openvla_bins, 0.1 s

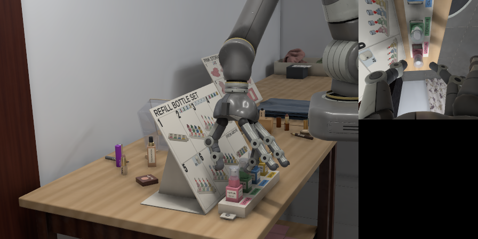R 137 111 1289, -4 100 1, 84 4 -53, 56, tips 0 -40 176, 30 123 158, 0 39 178, -30 118 163. Base. Camera 543, -3 -97 -24

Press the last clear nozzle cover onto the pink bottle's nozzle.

129 112 126 132 128 127 135 128 128 128 128 128 128 128 128 128 128 127 129 128 128 128
